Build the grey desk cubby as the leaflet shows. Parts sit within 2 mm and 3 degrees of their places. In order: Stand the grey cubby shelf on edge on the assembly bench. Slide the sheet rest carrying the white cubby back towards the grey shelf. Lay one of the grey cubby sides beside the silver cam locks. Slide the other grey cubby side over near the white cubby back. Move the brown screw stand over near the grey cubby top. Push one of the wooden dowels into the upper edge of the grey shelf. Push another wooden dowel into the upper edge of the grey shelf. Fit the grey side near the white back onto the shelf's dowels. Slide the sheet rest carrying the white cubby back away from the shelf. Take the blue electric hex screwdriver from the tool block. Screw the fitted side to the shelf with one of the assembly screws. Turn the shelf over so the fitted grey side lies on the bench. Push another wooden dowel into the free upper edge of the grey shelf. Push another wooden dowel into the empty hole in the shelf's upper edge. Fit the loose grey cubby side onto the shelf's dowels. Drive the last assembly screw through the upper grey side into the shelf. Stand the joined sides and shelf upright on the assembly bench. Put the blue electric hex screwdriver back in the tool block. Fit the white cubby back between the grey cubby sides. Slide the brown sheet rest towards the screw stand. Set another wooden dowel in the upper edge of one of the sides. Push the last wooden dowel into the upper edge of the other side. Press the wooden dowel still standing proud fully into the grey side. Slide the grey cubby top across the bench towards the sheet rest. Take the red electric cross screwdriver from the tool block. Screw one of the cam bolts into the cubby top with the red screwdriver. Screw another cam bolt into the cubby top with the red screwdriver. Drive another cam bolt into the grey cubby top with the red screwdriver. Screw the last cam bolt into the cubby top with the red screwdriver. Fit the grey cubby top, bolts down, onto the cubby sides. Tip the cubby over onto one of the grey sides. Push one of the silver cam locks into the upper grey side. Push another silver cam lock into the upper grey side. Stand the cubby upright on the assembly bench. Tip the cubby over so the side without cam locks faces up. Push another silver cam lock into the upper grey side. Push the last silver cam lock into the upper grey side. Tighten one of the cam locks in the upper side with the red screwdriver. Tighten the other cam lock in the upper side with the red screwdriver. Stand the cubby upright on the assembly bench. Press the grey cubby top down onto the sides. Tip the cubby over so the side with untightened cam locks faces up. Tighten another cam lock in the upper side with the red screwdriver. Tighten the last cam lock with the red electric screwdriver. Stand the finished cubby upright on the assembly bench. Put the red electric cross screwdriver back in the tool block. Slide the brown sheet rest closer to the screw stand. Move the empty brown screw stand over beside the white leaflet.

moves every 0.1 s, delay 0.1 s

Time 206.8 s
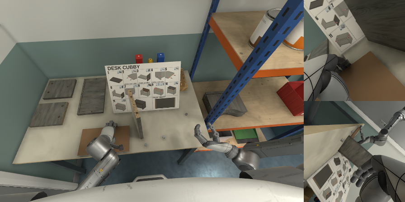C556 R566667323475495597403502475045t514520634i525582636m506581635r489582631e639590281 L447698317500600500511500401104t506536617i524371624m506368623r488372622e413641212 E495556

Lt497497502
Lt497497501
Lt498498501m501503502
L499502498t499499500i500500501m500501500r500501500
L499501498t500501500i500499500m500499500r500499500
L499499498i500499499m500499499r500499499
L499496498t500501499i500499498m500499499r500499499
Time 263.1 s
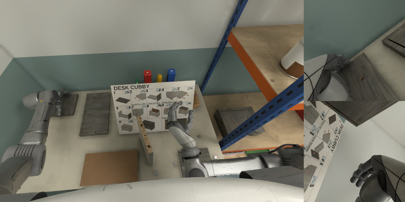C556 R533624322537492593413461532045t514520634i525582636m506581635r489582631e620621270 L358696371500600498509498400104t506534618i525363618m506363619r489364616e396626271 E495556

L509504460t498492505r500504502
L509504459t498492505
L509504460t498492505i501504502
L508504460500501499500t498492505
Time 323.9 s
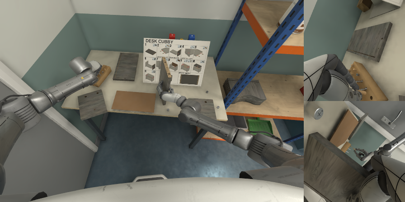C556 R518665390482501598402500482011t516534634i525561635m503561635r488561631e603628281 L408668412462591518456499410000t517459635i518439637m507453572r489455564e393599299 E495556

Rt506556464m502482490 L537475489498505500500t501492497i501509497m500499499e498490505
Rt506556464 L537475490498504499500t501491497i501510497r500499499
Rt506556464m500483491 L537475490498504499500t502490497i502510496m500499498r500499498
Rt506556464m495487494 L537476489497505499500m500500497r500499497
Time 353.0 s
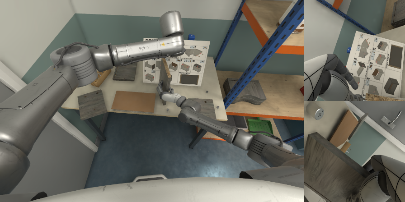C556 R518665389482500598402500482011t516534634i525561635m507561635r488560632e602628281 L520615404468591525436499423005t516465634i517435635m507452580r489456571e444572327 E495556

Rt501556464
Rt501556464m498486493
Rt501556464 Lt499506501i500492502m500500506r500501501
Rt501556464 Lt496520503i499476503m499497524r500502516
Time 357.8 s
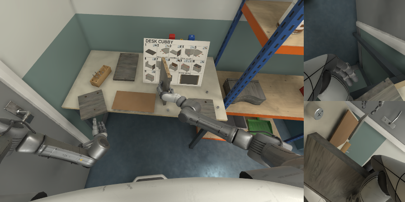C556 R518666390482500598402501482011t516534634i525561635m508561635r489561631e603627282 L415696341461499592501400500045t514480634i524418636m506419635r489418632e384607285 E495556

Rt502556465m498484492
Rt502556465
Rt502556465
Rt502556465r500490496 L501499500
Rt502556465i493467481
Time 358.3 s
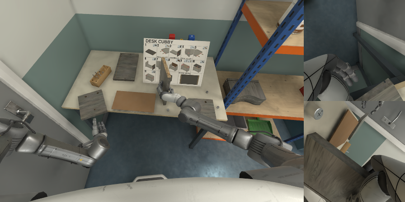C556 R518666390482500598402501482011t516534634i525561635m510561635r489561631e603627282 L415696341461500592500400500045t514480634i524418636m506419635r489418632e384607285 E495556

Rt502556465
Rt502556465 L501500500
Rt503556464i493468481
Rt503556464m496484491
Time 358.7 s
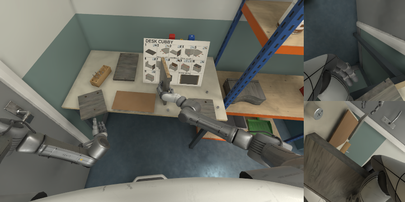C556 R518666390482500598402500482011t516534634i526561635m510561635r489561632e603627282 L416696341461500592500400500045t514480634i524418636m506419635r489418632e384607285 E495556

Rt503556465 L497499507
Rt503556465 L491499518e501493509
Rt503556464 L488499525
Rt503556464m496483491 L489499525
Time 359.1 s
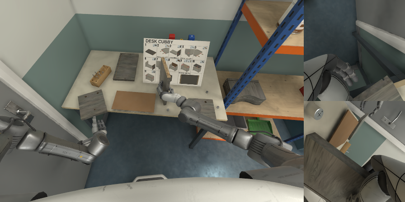C556 R518666390482500598402501482011t516534634i525561635m510561635r489561632e603627282 L413696346461500592500400500045t514480634i524418636m506419635r489418632e384606287 E495556

Rt503556464 L491499520
Rt503556465 L493499515
Rt503556465 L496499510
Rt503556465
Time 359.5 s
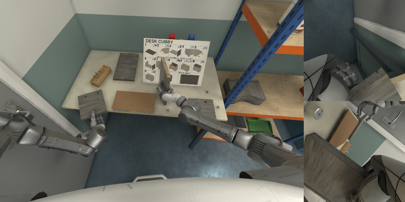C556 R518666390482500598402501482011t516534634i525561635m510561635r489561632e603627282 L410696354461500592500400500045t514480634i524418636m506419635r489418632e385603289 E495556

Rt503556464r501489495
Rt503556465
Rt503556465 Li500502500m500501500r500501500
Rt503556465r499490496 Lt501497500i500506500m500504500r500504500
Rt504556465 Lt501495500i500507500m500505500r500505500
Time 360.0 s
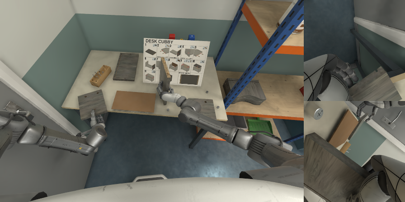C556 R518665390482500598402501482011t516534634i525561635m510561635r490561631e603627282 L409696354461500592500400500045t514480634i524418636m506419635r489418632e385603289 E495556

Rt504556465 Li500507500m500505500r500506500
Rt504556464m496482490r500489495 Lt501496500i500507500m500505500r500506500
Rt504556464 Lt501496500i500507500m500505500r500506500
Rt504556464m498483491 Lt501496500i500507499m500505500r500506500
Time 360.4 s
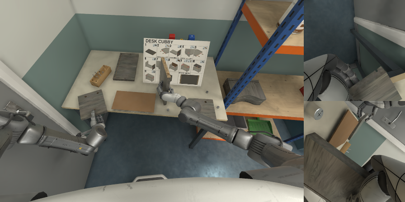C556 R518666390482500598402501482011t516534634i525561635m507561635r489561632e603627282 L409696354461500592500400500033t514475634i525427636m506425635r489424632e385603289 E495556

Rt504556465m505487494 Lt501496500i500507499m500505500r500506500
Rt504556465 Lt501496500i500506500m500505500r500506500
Rt504556465 Lt501496500m500505500r500506500
Rt503555465i493467481m500484492 Lt501496500i500505500m500505500r500506500
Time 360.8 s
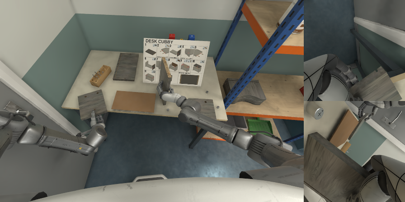C556 R518666390482501598402501482011t516534634i525561635m505561635r489561631e603628282 L409696354461500592500400500020t515470634i525436635m506431636r489432632e385603289 E495556

Rt503555465 Lt500501500i500501500m500505500r500506500
Rt503556465 Lt500501500m500505500r500506500
Rt503556465 Lm500506500r500501499
Rt503556465 Lt500497499i500503499m500501499r500502499
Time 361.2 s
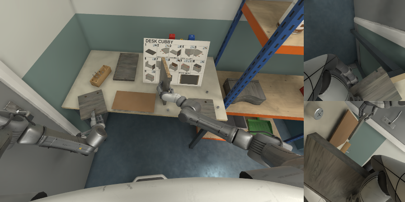C556 R518666390482500598402501482011t516534634i526561635m505561635r489561631e603627282 L409696354461500592500400500017t515470634i525437636m506437636r489438632e385603289 E495556

Rt503556465 Lt503472491i498516494m500506496r500505498
Rt503556465 Lt506453476i496527486m500512492r500507497
Rt503556465 Lt509444464i494534480m499518490r500510496
Rt503556465 Lt509445465
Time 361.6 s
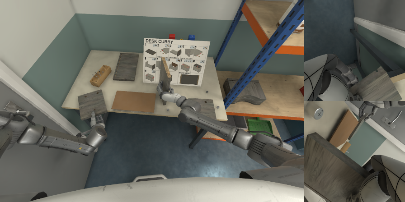C556 R518666390482501598402501482011t516534634i526561635m505561635r489561631e603627282 L409696354461500592500400500012t516467634i525439635m507439635r489439632e385603289 E495556

Rt503556465 Lt509445465i494534480
Rt503556465 Lt509446465
Rt503556465 Lt509445465
Rt503556465 Lt508445465
Rt503556465 Lt508445465
Rt503556465 L500494499502500500500t508445465
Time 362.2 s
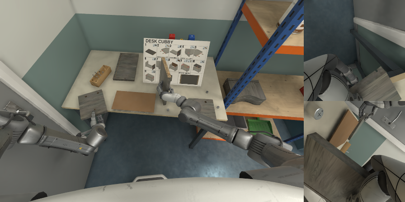C556 R518666390482501598402501482011t516534634i526561635m505561635r489561631e603627282 L409696354461500592501400500011t516466634i525439635m503439634r488439631e385603289 E495556

Rt503556465 L500486499504500501500t508445465
Rt503556465 L500482499505500501500t508445465
Rt503556465 L500482499505500501500t508445464
Rt503556465 L500486500t508444464
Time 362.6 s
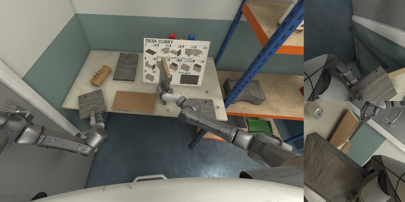C556 R518666390482500598402501482011t516534634i526561635m504561635r489561631e603627282 L410692354461496592502400497011t516467634i525439635m503440634r488440631e384602289 E495556

Rt503556465 L501492500502500501500t508444464
Rt503556465 Lt508444464
Rt503556465 Lt508444464
Rt503556465 Lt508444464
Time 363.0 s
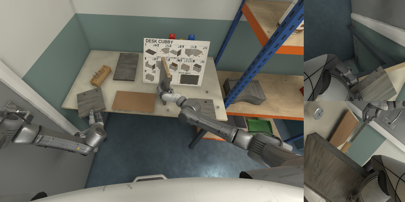C556 R518666390482501598402501482011t516534634i526561635m504561635r489561631e603627282 L410689354461494592502400495011t516467634i525440635m503440634r488441631e382601289 E495556

Rt503556465 L507492500502503501500t507444464i494534480
Rt503556465 L517482502502508501500t507444464e500490509
Rt503556465 L525473505502511502500t507444464
Rt503556465 L529469507502513502500t507444464
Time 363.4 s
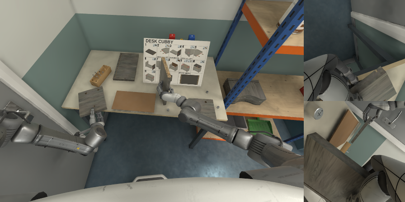C556 R518666390482501598402501482011t516534634i526561635m504561635r489561631e603627282 L413686355466493594503400494011t516467634i524440635m503440634r488441631e382599290 E495556

Rt502556465 L531468507502514502500t507444464
Rt502556465 L531467506502514501500t507444464
Rt502556465 L530468507502514501500t507444464r501507497
Rt502556465 L530468507502514502500t507444464e501478515
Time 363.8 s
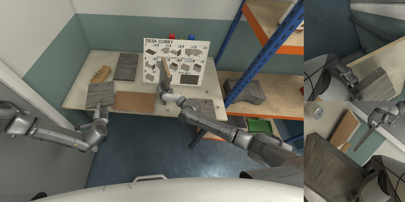C556 R518666390482500598402501482011t516534634i526561635m504561635r489561631e603627281 L426674358484492598503400493011t516467634i524440635m503440634r488441631e381591295 E495556

Rt502556465 L530468507502514502500t507444464
Rt502556465 L531468507502514502500t507444464
Rt502556465 L531468507501514501500t506444464
Rt502556465 L531468507501514501500t506444464
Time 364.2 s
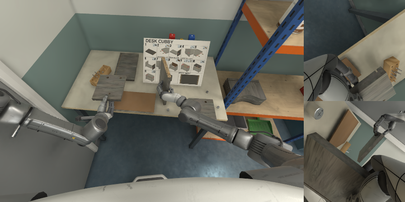C556 R518665390482500598402501482011t516534634i526561635m504561635r489561631e603627281 L439661361504491600504400491011t516467634i524440635m503440634r489441631e381582300 E495556

Rt502556464i493467480 L530467508502514501500t506444464i494535479r500506498
Rt502556465 L530468508502514501500t506444464e505475513
Rt502556465 L528465508501514501500t506444464e503470512
Rt502555465 L524462508500515501500t506444464r500507497e500465509
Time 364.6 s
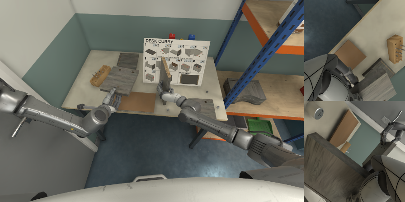C556 R518665390482500598402501482011t516534634i525561635m504561635r489561631e603627281 L452648364524491597503401490011t516467634i524440635m503440634r488441631e381571305 E495556

Rt502556465i493466480 L520460508499515501500t506444464e496458506
Rt502555465 L517459508498515501500t506444464
Rt502555465 L517457509498515501500t506444464r501506498
Rt502556465 L517457510498515500500t505444464
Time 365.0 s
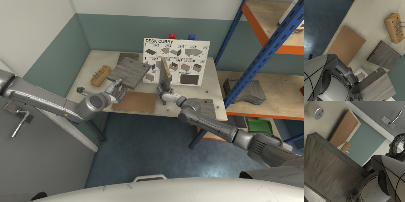C556 R518665390482500598402501482011t516534634i525561635m504561635r489561631e603627281 L462633368544495590503400492011t516467634i525440635m503440634r488441631e381555308 E495556

Rt502556465 L517457510498514500500t505444464
Rt502556465m501484491 L517458509498514500500t505444464
Rt502556465 L518460510499515501500t505444464r500507497
Rt502556465 L520464511499516500500t505444464
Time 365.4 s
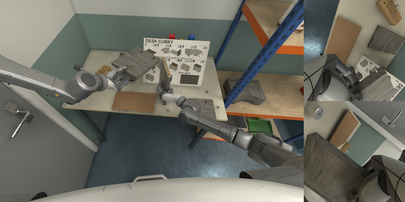C556 R518665390482500598402501482011t516534634i525561635m505561635r489561631e603627281 L469616371561499579503400496011t516467634i525440635m503440634r488441631e379538307 E495556

Rt502556465m500484492 L526478513500516499500t505444464
Rt502556465 L534495516501518498500t505444464m503516492
Rt502556465 L541509519502519497500t505444464r501506498
Rt502556465m499485492 L543514520502520497500t505444464m501514494
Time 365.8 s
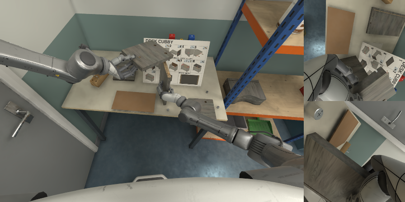C556 R518665390482500598402500482011t516534634i525561635m507561635r489561631e603627282 L481607377578500563502400497011t516467634i525440635m505440634r488441631e381535309 E495556

Rt502556465 L543515519503519496500t505443463m496509496
Rt502556465 L543515519503519496500t505443463r500508497
Rt502556465 L539514517503517496500t505444464m498512495
Rt502556465 L535512515502515497500t505444463m499513494
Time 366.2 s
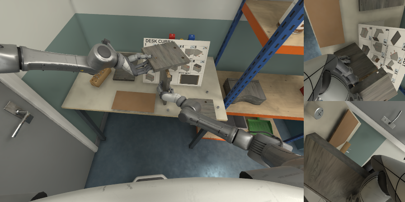C556 R518665389482500598402500482011t516534634i525561635m508561635r489561631e603628281 L499613384592496538497400495011t516467634i525440635m507439635r489440631e389558314 E495556

Rt502556465 L528509512502512497500t505444463
Rt502556465 L522507509501509497500t505444463
Rt502556465 L513504505501505498500t505444463
Rt502556465 Lt505444463
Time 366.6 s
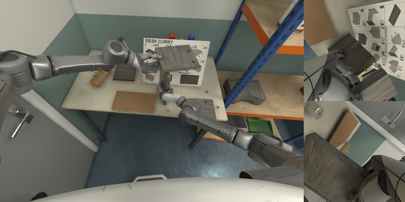C556 R518665389482500598402500482011t516534634i525561635m508561635r489561631e603628281 L511618389598492520493400494011t516468634i525440635m507440635r489440631e401572318 E495556

Rt502556465 L500499499t505444463
Rt502556465 Lt505444463
Rt502556465 L500499498500500498500t505444463
Rt502556465i493467480 Lt505444463
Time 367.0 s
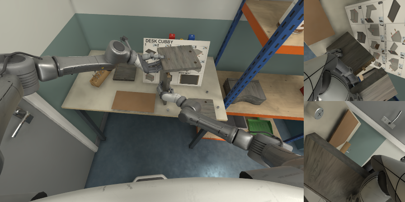C556 R518665389482500598402500482011t516534634i525561635m508561635r489561631e603628281 L513618390598492518493400493011t516468634i525440635m507440635r489440631e403573318 E495556

Rt502556465 L500501499t505444463
Rt502556465 L498508502498500497500t505444463
Rt502556465 L497516504496500496500t505444463
Rt502556465 L498517504497500496500t505444463
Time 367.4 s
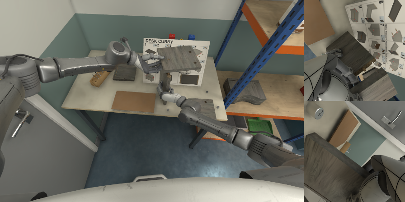C556 R518665389482500598402500482011t516534634i525561635m508561635r489561631e603628281 L513620390598491518491401495011t516468634i525440635m507440635r489440631e403576318 E495556

Rt502556465 L499513503t505443463
Rt502556465m497484492 L500510500t505443463
Rt502556465 L499507499500499499500t505444463
Rt502556465 L499506498t505444463
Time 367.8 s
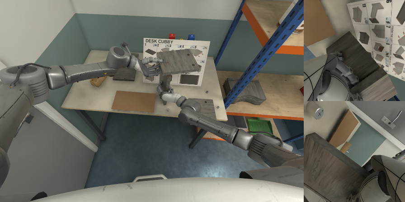C556 R518665389482500598402500482011t516534634i525561635m508561635r489561631e603627281 L512626392598488518489401497011t516467634i525440635m507440635r489440631e406583316 E495556

Rt503556465 L500505498t505444463
Rt502556465 L500504499500500499500t505443463
Rt502556465 L500503499t505443463
Rt502556465 Lt505443463i494533480
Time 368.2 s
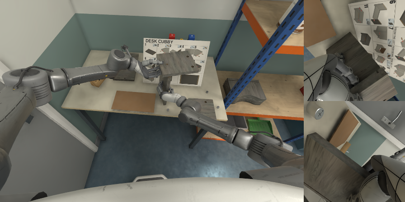C556 R518665389482500598402501482011t516534634i525561635m506561635r489561631e603628281 L512629392597488519488401498011t516468634i525441635m507440635r489440631e407585316 E495556

Rt502556465 Lt505443463m499512495
Rt502556465 Lt505443463
Rt502556465 Lt505443463
Rt502556465 Lt505443463
Rt502556465 Lt505443463
Rt502556465 L499503499t505443463
Rt502556465 L498506499500500500500t505443463
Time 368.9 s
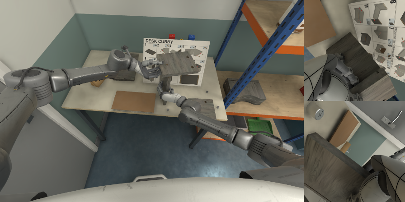C556 R518666390482500598402501482011t516534634i525561635m506561635r489561631e603628281 L512630392597488519488401498011t516468634i525441635m508440635r489441631e407585316 E495556

Rt502556465 L498509499t505443463m498511495
Rt502556465 L499511499t505442463e505504501
Rt502556465 L499513499t505441463i495530482m499509496e506505501
Rt502556465 L499515499t505440462i495528483r500504499e506508499
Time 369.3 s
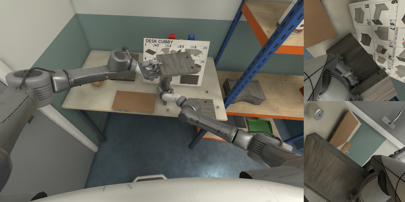C556 R518665390482500598402501482011t516534634i525561635m506561635r489561631e603627282 L512631393597488519488401498012t515471634i524444634m506443634r489443630e408586317 E495556

Rt502556465 L499517499t510439463i495528483m499512492r500506497e507511497
Rt502556465 L498519498t510438462e506512497
Rt502556465 L498520498t511436462r500505498e506512497
Rt502556465 L499521498t511434462i496522485m503506496e506512497
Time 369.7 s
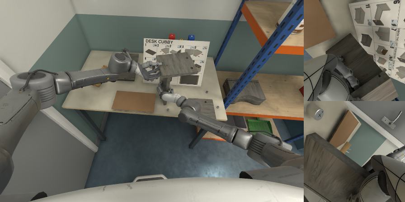C556 R518666391482500598402501482011t516534634i525561635m506561635r489561631e603627283 L512634393597487519487401497012t514478634i523451632m503450630r488450627e410587317 E495556

Rt502556465 Lt511432462m502504498e506510498
Rt502556465 Lt512430462
Rt502556465 Lt512428462i497516489r500501500
Rt502556465 Lt512428462i497515489
Rt502556465m499484491 Lt512428462
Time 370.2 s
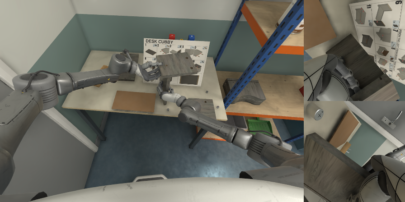C556 R518666391482500598402501482011t516534634i525561635m506561635r489561631e603627283 L512635394597487519488401498012t513483634i522456629m506454628r489451628e411589317 E495556

Rt502556465 Lt512428462
Rt502556465 L499514497500500502500t508442479i498511493
Rt502556465 L499511497t502482498i499503498
Rt502556465 L499506497t500501500i500499500m500499500r500499500
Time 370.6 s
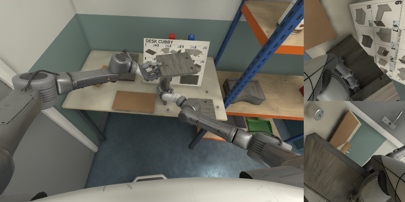C556 R518666391482501598402501482011t516534634i525561635m504561635r489561631e603628283 L512635394597488519489401497012t513483634i522455629m506454628r489452627e411588317 E495556

Rt502556465 L499502497
Rt502556465 L500495497i501498501m500498501r500498500
Rt502556465 L499491497t500497500i501498501m500498501r500498500
Rt502556465 L499490497t500499500i501494502m500494502r500495501
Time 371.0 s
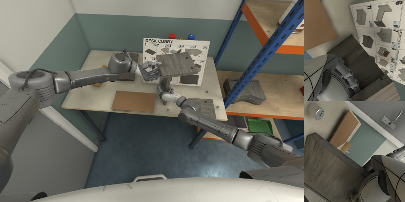C556 R518665389482501598402501482011t516534634i525561635m504561635r489561631e602628281 L512634392598489519489401498017t513486634i522453630m506453628r489450627e409587316 E495556

Rt502556465 L499492498t500499500i502484503m501484504r500487502
Rt502556465 L499493499t500497500i501475503m501476504r500481503
Rt502556465 L499495499t500499500i501469502m501473504r500479502
Rt502556465 Li500480502m500482503r500485502
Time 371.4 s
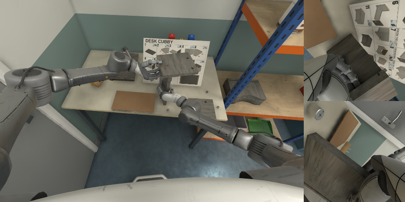C556 R518666389482501598402501482011t516534634i525561635m504561635r489560631e603628281 L512632392598489519489401498036t513484634i525432634m506432633r488434630e407585316 E495556

Rt502556465 Lt500499500i500493501m500492502r500488501
Rt502556465 Lt500498500
Rt501556465i493466480 Lt501497500
Rt501556465 Lt501497500
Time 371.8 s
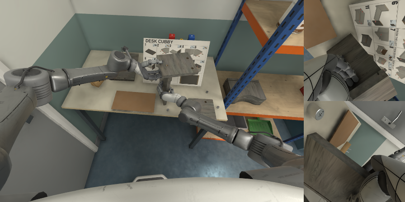C556 R518666389482501598402501482011t516534634i525561635m504561635r489560631e603628281 L512631392598489519489401498047t513483634i525419635m507419635r488420631e407584316 E495556

Rt501556465 Lt500497500
Rt501556465
Rt501556465
Rt501556465
Rt501556465 L499499498
Rt501556465
Rt501556465
